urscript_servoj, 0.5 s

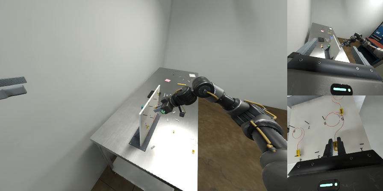R joints 69 44 -55 113 -71 -10 93, 567 -160 307, 38 57 -73, -83 55 0, 14. L joints 37 75 19 138 -52 17 -56, 414 290 606, 62 -78 -12, -77 -63 11, 110. Torso joints 870. Base. Camera 137 -12 733, 81 -12 -58, -15 -99 0
servoj([1.2119, 0.7708, -0.9513, 1.9736, -1.2396, -0.1794, 1.6183]) # right
rq_move(222) # right
servoj([0.6462, 1.3148, 0.3300, 2.4067, -0.9046, 0.2886, -0.9823]) # left
rq_move(0) # left
set_torso([0.870])
set_base([0.000, 0.000, 0.0000])

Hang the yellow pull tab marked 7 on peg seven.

servoj([1.0759, 0.8073, -0.9657, 1.7254, -1.0959, -0.1262, 1.2750]) # right
rq_move(255) # right
servoj([0.6449, 1.3144, 0.3327, 2.4072, -0.9057, 0.2889, -0.9817]) # left
set_base([0.000, 0.000, -0.0001])
